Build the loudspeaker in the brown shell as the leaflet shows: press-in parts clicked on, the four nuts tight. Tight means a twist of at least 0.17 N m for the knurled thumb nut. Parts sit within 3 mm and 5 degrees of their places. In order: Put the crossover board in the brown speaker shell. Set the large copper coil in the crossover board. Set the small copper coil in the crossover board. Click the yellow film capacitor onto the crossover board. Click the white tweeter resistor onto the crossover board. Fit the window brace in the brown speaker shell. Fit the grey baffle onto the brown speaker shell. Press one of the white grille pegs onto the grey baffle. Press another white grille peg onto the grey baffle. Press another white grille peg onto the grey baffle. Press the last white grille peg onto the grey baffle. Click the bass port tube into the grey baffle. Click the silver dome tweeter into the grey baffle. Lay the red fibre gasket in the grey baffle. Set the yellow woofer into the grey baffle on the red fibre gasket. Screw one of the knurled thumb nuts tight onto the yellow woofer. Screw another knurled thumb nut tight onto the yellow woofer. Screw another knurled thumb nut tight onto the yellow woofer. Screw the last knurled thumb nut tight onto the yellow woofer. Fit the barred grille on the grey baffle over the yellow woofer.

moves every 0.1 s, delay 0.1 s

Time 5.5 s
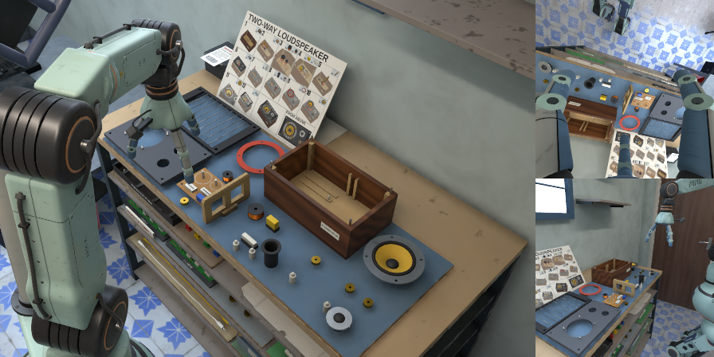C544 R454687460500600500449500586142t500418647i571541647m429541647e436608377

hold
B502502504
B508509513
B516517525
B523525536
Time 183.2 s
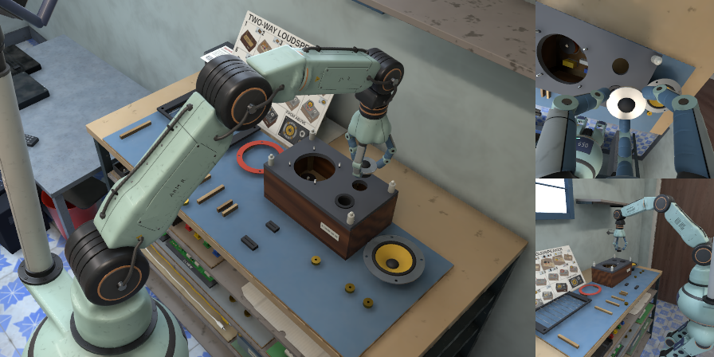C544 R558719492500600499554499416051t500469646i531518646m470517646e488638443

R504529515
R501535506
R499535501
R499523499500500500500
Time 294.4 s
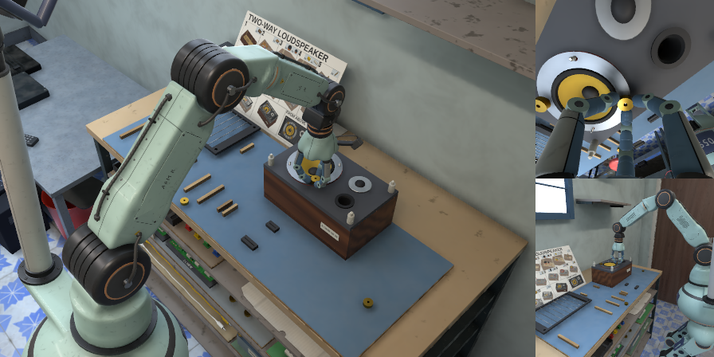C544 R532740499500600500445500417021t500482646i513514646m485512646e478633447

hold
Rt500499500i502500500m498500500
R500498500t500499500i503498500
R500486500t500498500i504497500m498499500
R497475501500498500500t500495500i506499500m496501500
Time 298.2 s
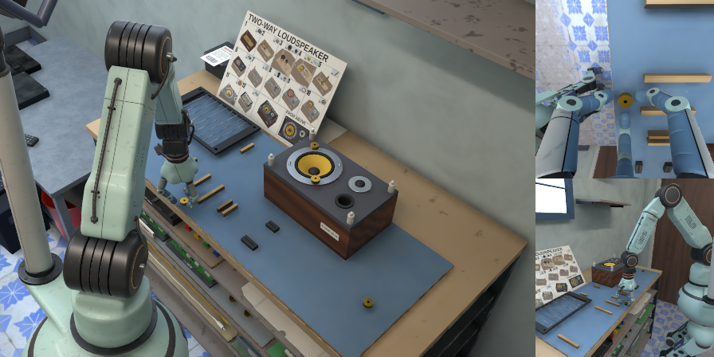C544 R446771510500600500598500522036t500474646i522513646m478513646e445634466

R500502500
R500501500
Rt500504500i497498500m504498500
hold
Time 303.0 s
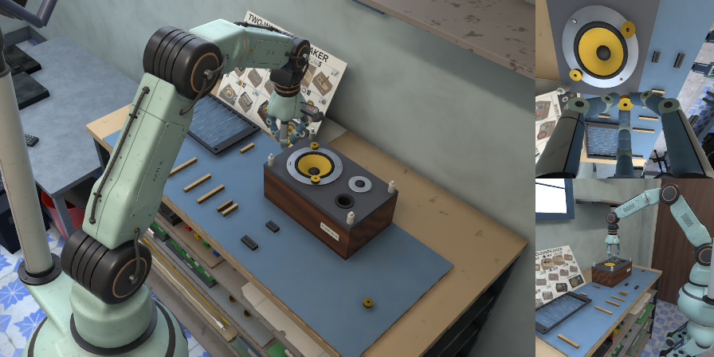C544 R514724515500600500409500459017t500484645i514509646m486508646e467628450

R507524501500489500500
R502531500
R500523500
R500511500
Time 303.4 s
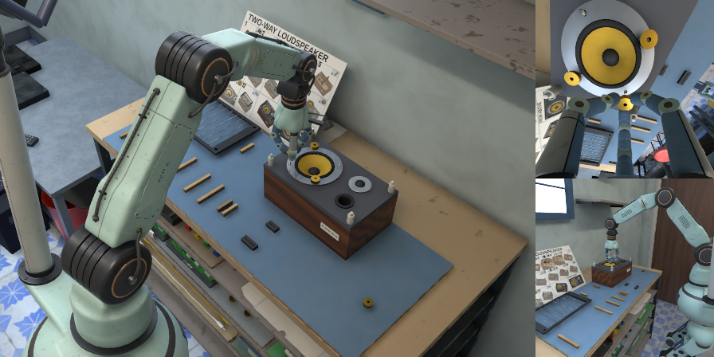C544 R517734515500600499416499446017t500484645i514509646m486508646e471633453

Ri488493494
R500501500
hold
hold
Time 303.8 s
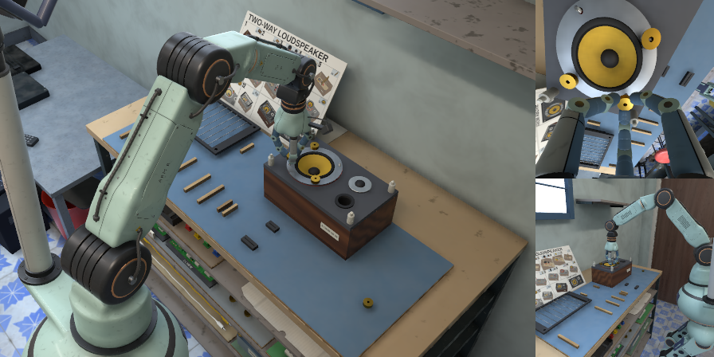C544 R517736515500600500415500447017t500484645i515508646m486508646e471634454

hold
R499501500501500500500
R498503500
R499506499
R499509499
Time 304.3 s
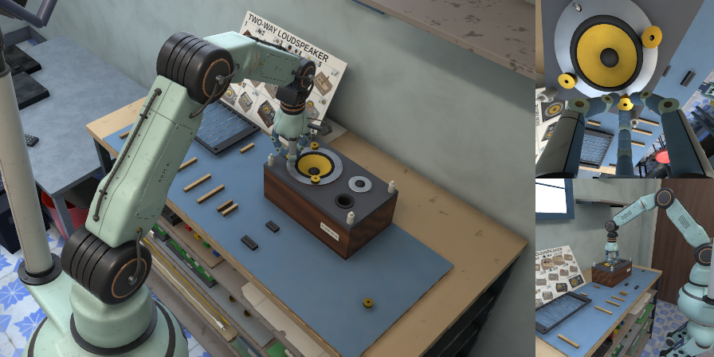C544 R517736515500600500415500447017t500484645i515508646m486508646e471633454

R500509500
R500505500
R500502500
hold
R500501500
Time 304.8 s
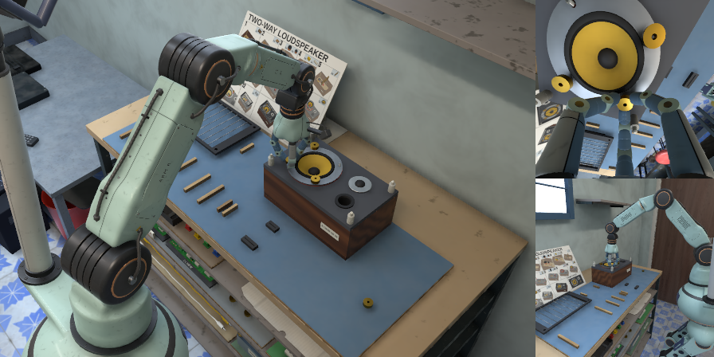C544 R516739515500600500415500447017t500484646i514508646m486508646e472634454

hold
R500501500500504500500
R500500500500524500500
R500500499500546500500
R500500499500556500500
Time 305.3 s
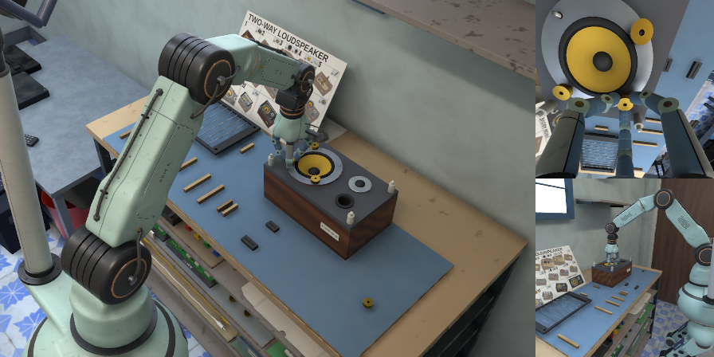C544 R516739515500600501405500469017t500484645i515507646m486508646e472634454

R500500499500558500500i487496494
R500500499500558500500
R500500499500559500500
R500500499500559501500
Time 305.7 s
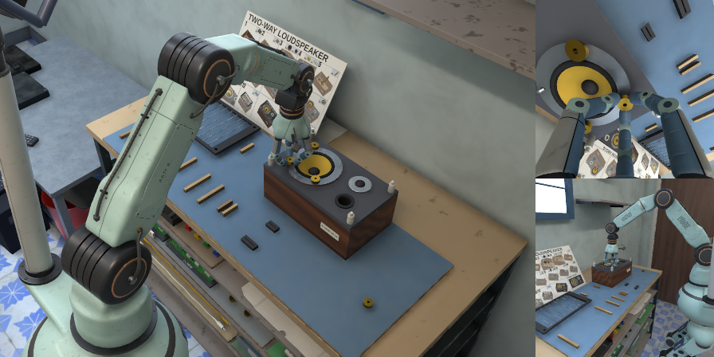C544 R516739515501600501414500552017t500484645i515508646m486509646e471634454

R499500500500559501500
R499500500500558500500
R499500500500558500500
R499500500500558501500
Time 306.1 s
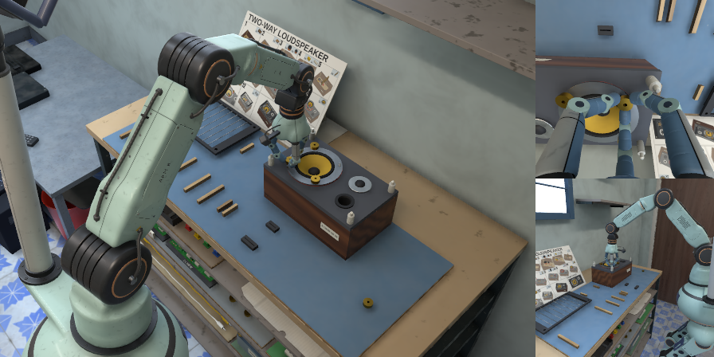C544 R516739515501600500485500599017t500484645i514508646m486509646e471634454

R499500500500559501500
R499500500500559500500
R499500500500559500500
R499500500501558500500
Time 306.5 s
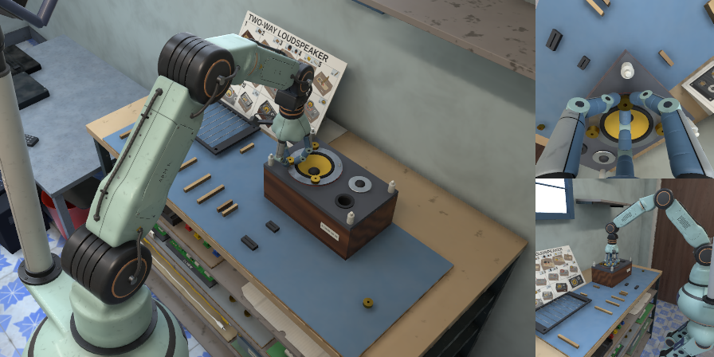C544 R516739515501600500566500575017t500484645i514508646m486509646e471634454

R500500500501559500500i487496494m513491493
R500500501500558501500
R500500501500559501500
R500500501500560500500
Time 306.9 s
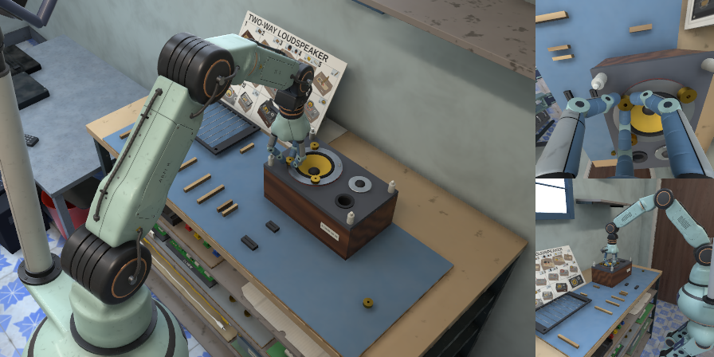C544 R516739515500600500600500497017t500484645i514509646m486508646e471634454

R500500501500558500500
R500500500500558500500
R500500500500558500500
R500500500501559500500
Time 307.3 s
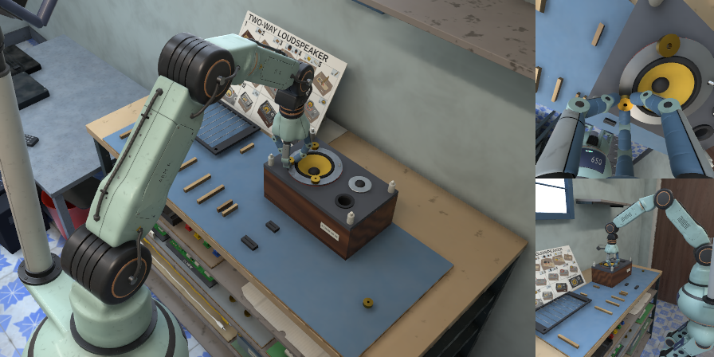C544 R516739515500600500562500421017t500484645i514509646m486508646e471634454

R501500500501559500500
R501500500500559500500
R500500500500554501500t500506497i490497495m510493494
R500500500500534500500t500502499i497499498m504498498
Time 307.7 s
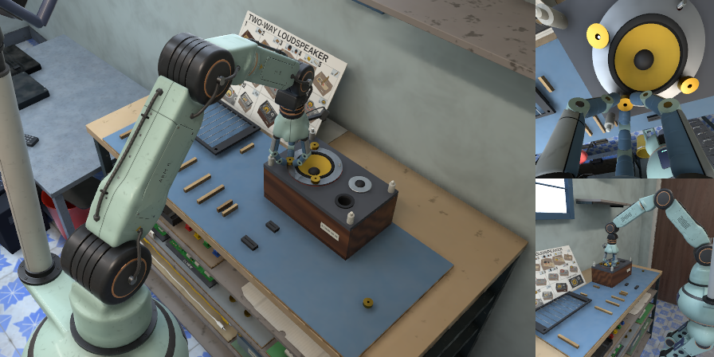C544 R516739515501600500480501402017t500484645i514509646m486508646e471634454

R500500500500513500500t500499500i501500500m499501500
R500500500500502500500t500497500i503502500m497502500
Rt500497500
hold
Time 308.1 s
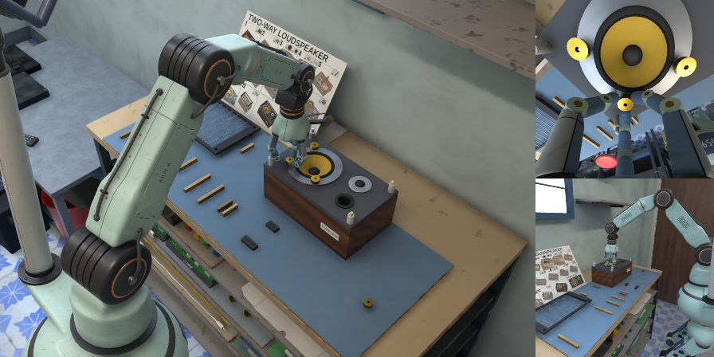C544 R516739515500600501460501408022t500482646i517510646m484510646e472634454

Rm498501500
Rt500499500i501500500
Rt500498501i501500501
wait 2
R500498500500475500500i501500500
R500496500500450500500
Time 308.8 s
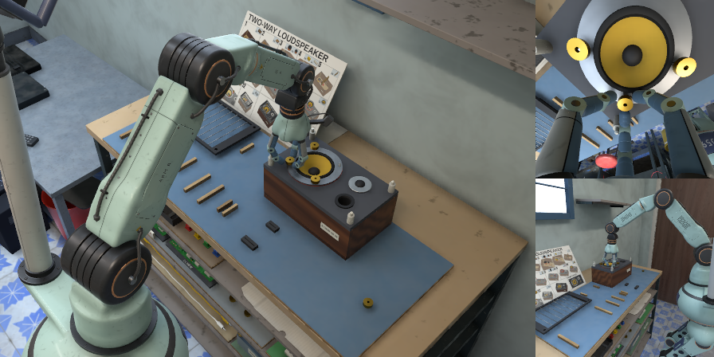C544 R516739515500600500464501407027t500478647i519511647m481511646e472634454

R499497500500441500500
R499499500500440500500
R499500500500439499500
R500500500500440499500
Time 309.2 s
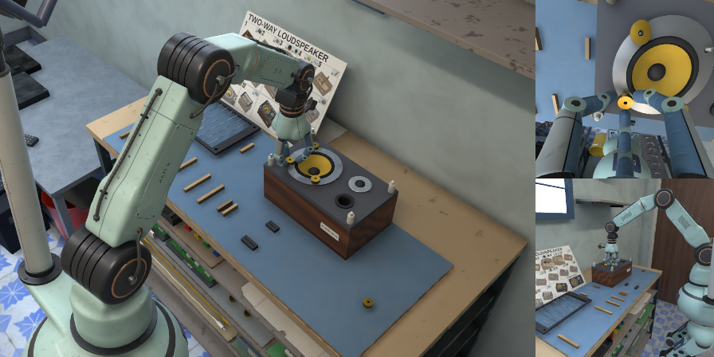C544 R516738515500600500539500408027t500478647i519511647m481511646e471634454

R500500500500441500500
R500500500500440500500
R500500499500439500500
R499500499500440500500
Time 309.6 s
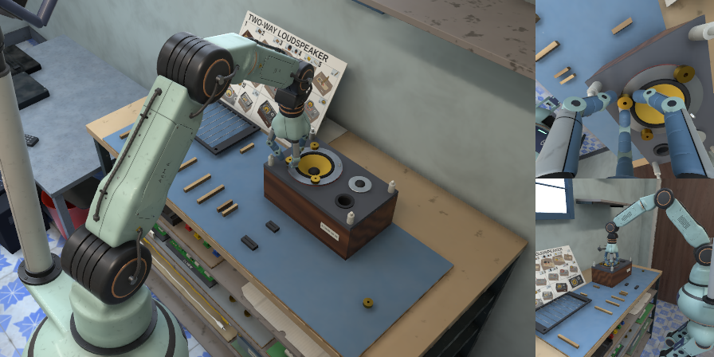C544 R516738515501600501599500484028t500478647i519511647m481511646e471634454

R500500499500440500500
R500500500500440499500
R500500500500439499500
R500500499499440500500
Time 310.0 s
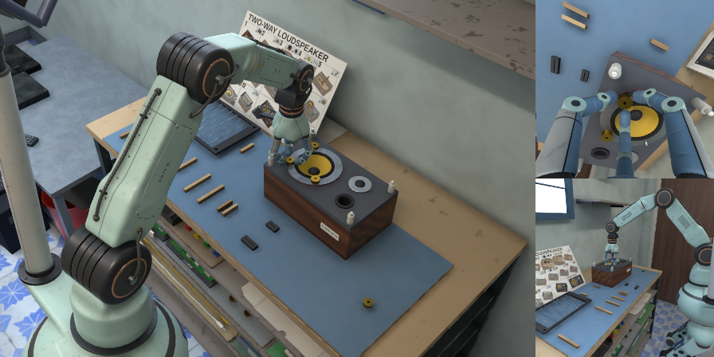C544 R516738515501600501574499567028t500478647i519511647m481511646e471633454

R501500499499440500500
R501500500500439500500
R501500500500440500500
R501500500500441499500
